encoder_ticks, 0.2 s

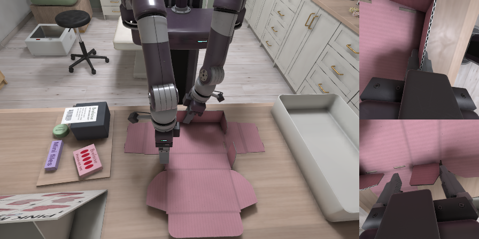R joints -10 59 12 67 -1 41 -77, 565 -98 882, 3 0 -100, 100 -3 3, 82. L joints -21 28 58 73 48 22 -117, 405 -5 842, 0 -30 -96, -100 4 -1, 7. Torso joints 757. Base. Camera 927 -103 1446, -65 9 -76, 8 100 5
1930,2716,2182,2809,2040,2516,1169,82,1815,2369,2707,2876,2600,2294,715,7,757,0,0,2048

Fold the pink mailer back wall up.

1926,2668,2200,2860,2042,2504,1172,80,1814,2380,2707,2869,2603,2294,718,0,756,0,0,2048
